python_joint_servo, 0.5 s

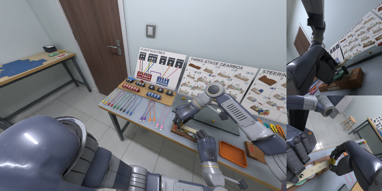R joints 24 72 -74 74 105 -94 -79, 440 -40 84, 0 0 -100, -64 77 -1, 17, tips 13 29 124, 25 60 126, 7 61 125, -10 41 57, -21 41 52. L joints -73 31 -1 60 -94 -93 90, 432 -149 69, 80 27 -54, -51 -18 -84, 0, tips 21 -44 80, 17 -50 125, 6 -43 74, -10 -40 66, -22 -38 60. Torso joints 509. Base. Camera 105 34 573, 64 31 -70, 43 -90 0
right.servo_j([0.414, 1.262, -1.288, 1.300, 1.828, -1.643, -1.373])
right.gripper.move(0.017)
right.move_thumb(0.013, 0.029, 0.124)
right.move_index(0.025, 0.060, 0.126)
right.move_middle(0.007, 0.061, 0.125)
right.move_ring(-0.010, 0.041, 0.057)
right.move_little(-0.021, 0.041, 0.052)
left.servo_j([-1.276, 0.541, -0.016, 1.041, -1.643, -1.617, 1.564])
left.gripper.move(0.000)
left.move_thumb(0.021, -0.044, 0.080)
left.move_index(0.017, -0.050, 0.125)
left.move_middle(0.006, -0.043, 0.074)
left.move_ring(-0.010, -0.040, 0.066)
left.move_little(-0.022, -0.038, 0.060)
torso.move(0.509)
base.move(0.000, 0.000, 0.000)

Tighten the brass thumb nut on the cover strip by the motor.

right.servo_j([0.705, 1.166, -1.375, 1.779, 1.374, -1.211, -0.287])
right.gripper.move(0.002)
right.move_thumb(0.017, 0.041, 0.121)
right.move_index(0.022, 0.051, 0.123)
right.move_middle(0.006, 0.055, 0.123)
right.move_ring(-0.011, 0.042, 0.056)
right.move_little(-0.021, 0.042, 0.051)
left.servo_j([-1.275, 0.539, -0.014, 1.032, -1.635, -1.616, 1.569])
left.move_thumb(0.021, -0.044, 0.081)
left.move_index(0.017, -0.046, 0.123)
left.move_middle(0.006, -0.043, 0.075)
left.move_ring(-0.010, -0.041, 0.066)
left.move_little(-0.022, -0.039, 0.061)
